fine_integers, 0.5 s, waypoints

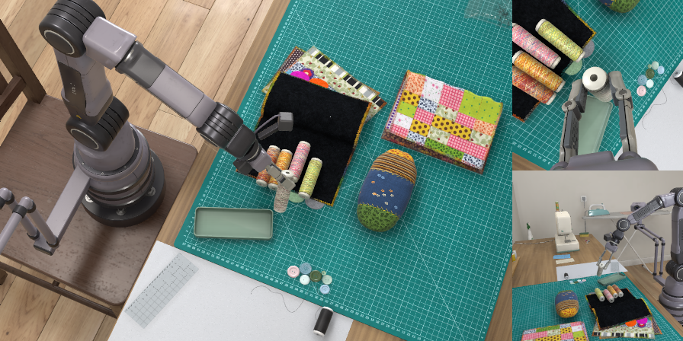R 393 -8 131, 53 10 -84, 74 -53 41, 24. Camera 586 -585 1550, -16 37 -92, 92 39 0
39305,-850,13146,24764,14095,8004,2413

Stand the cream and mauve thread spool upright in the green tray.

36734,-6158,12021,27786,11818,11382,1501
